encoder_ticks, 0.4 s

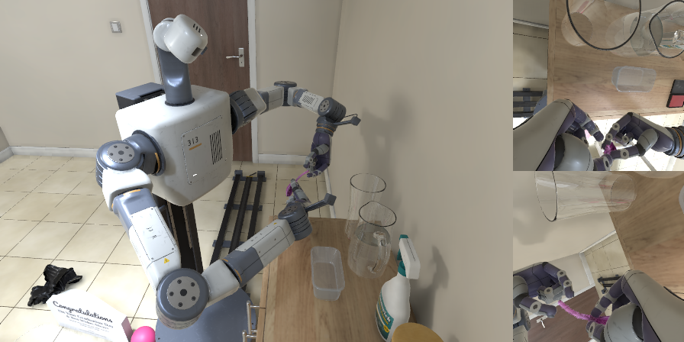R joints 62 20 -83 103 -58 43 -98, 322 179 1028, -72 65 22, 22 53 -82, 0, tips 15 36 124, 16 55 125, 7 45 63, -10 43 56, -22 42 51. L joints -46 79 48 131 120 -71 103, 337 233 1061, -14 -97 -22, -27 -17 95, 9, tips 15 -30 124, 16 -64 125, 7 -43 70, -10 -40 65, -21 -38 57. Torso joints 710. Base. Camera 715 -547 1591, -51 68 -53, 81 59 -2
2748,2277,1107,3217,1388,2536,935,0,15,36,124,16,55,125,7,45,63,-10,43,56,-22,42,51,1527,2945,2595,3540,3408,1238,3214,9,15,-30,124,16,-64,125,7,-43,70,-10,-40,65,-21,-38,57,710,0,0,2048

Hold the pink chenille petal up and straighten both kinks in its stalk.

2778,2283,1096,3213,1370,2552,945,0,16,42,122,17,48,122,7,45,62,-11,43,56,-22,42,51,1549,2903,2639,3490,3412,1140,3190,10,15,-29,124,15,-64,125,6,-43,73,-10,-41,65,-21,-38,58,710,0,0,2048
